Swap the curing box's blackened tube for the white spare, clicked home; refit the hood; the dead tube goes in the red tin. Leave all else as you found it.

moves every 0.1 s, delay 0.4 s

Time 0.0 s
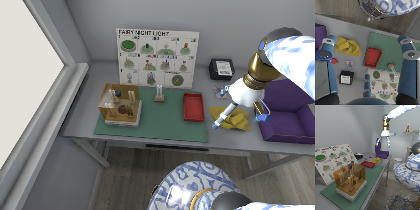C556 R568614320500600499407500537142t500418647i571541647m429541647e553530243

hold
R497497501t500506500i495497500m505497500
R492492503t500512500i490494500m510494500
R480492507500501500500t500511500i490494500m510494500
R466496511500503500500t500509499i491495499m509495499
R456499515500503500500t500506500i491495500m509495500
R451499516500503501500t500505500i490495500m510495500
R450500516500503501500t500506500i490494500m510494500
R449500517501503501500t500507500i490494500m510494500
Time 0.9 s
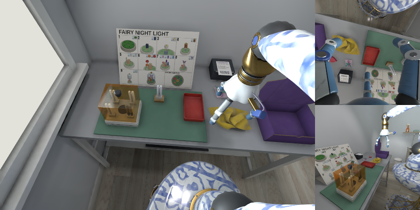C556 R562611322500600499408500538123t500430647i560535647m440535647e553530243

R449500517501503501500t500508500i490494500m510494500
R449500517500503501500t500508500i490494500m510494500
R449500517500503501500t500508500i490494500m510494500
R449500517501504501500t500508500i490494500m510494500
R449500517501504501500t500508500i489494500m511494500
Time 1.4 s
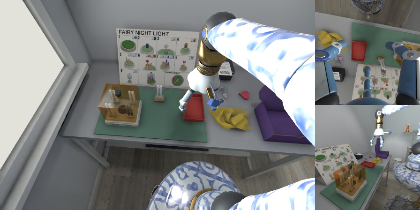C556 R536611331500600500410500543094t500440647i546526647m454526647e550530251

R449499517500503501500t500511500i495497500m505497500
R450500517500503501500t500512500i495497500m505497500
R450500517501503501500t500512500
R450500517501503501500t500503499i493496498m507496498
R450499518501503501500t500513496i481489492m519489492
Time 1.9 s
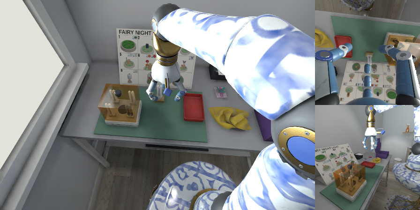C556 R510611340501600499413501549062t500453647i530518647m470518647e544532266

R449500518501503501500t500504500i501500500m499500500
R450501518500503501500t500509498i493496497m507496497
R455508516500503501500t500498502i510506504m490506504
R463518514501503501500
R476522509
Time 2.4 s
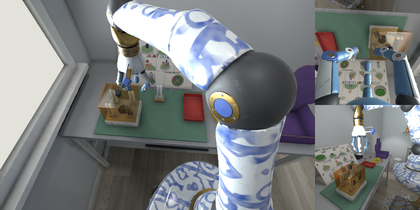C556 R483611350501600500416501554031t500470645i517510643m483510643e533539282

R490520505501501501500
R498513502t500499500
hold
hold
hold
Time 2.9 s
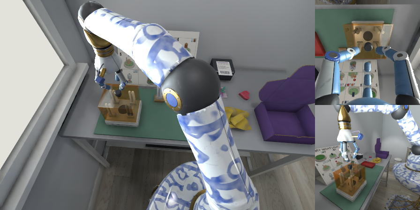C556 R464618356501600500418501557045t500470647i526515647m474515647e519552295

hold
R500501500i499499500m501499500
R500507499t500503500i498499500m502499500
R501513499t500505499i493496498m507496498e497500498
R501518499t500502500i498499500m502499500
R501520499t500502500i497498499m503498499
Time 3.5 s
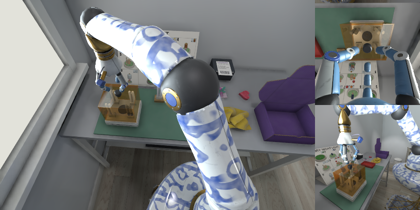C556 R464620356500600500418500558046t500469647i527516647m473516647e518552295

R500516500t500508497i490495496m510495496
R500511500t500501500i498499500m502499500
R500506500t500506498i492496497m508496497
Rt500497502i505503503m495503503
Ri505503502m495503502
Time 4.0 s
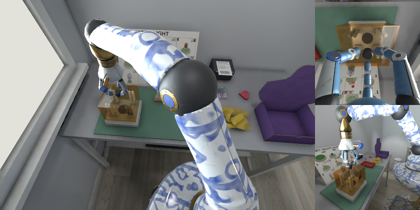C556 R464628356500600500418500558036t500473646i522513646m478513646e518552295

Rt500499502i504502502m496502502
Rt500504500i501500500
Rt500505500
Rt500505500
Rt500505500m501500500
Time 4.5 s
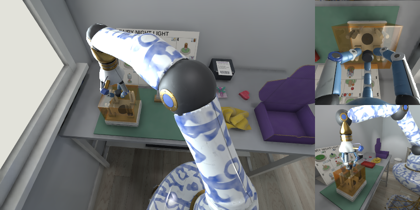C556 R464631356500600500418500558034t500475646i522513647m478513647e517553295

Rt500501500i499500500m502499500
Rt500504498i494497498m507496497
Rt500509495i487493494m513492493
Rt500515492i481489490m519489490
Rt500512494i486492493m514492493
R500498500m514492493
